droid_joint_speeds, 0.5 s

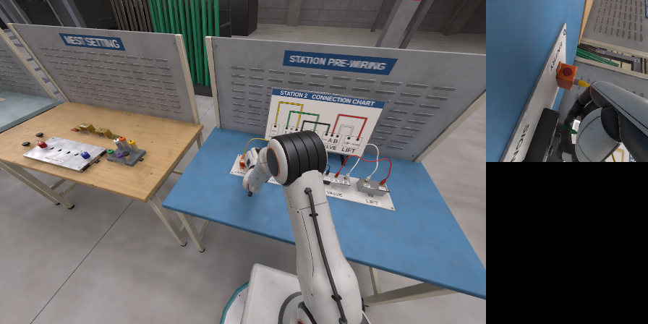R joints -32 43 111 46 -59 -70, 739 253 59, 78 -47 -40, 54 84 5, 0, tips 24 51 154, 26 78 157, 9 64 89, -15 62 79, -32 59 72. Torso joints 572. Base. Camera 20 180 779, 67 19 -72, 27 -96 0

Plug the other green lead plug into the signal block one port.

[0.00, 0.01, -0.01, 0.00, 0.00, 0.00, 0.97, -0.008, -0.043, 0.017, -0.008, 0.044, 0.025, 0.000, 0.000, 0.000, 0.000, 0.000, 0.000, 0.000, 0.000, 0.000, 0.000, 0.000, 0.000, 0.000]
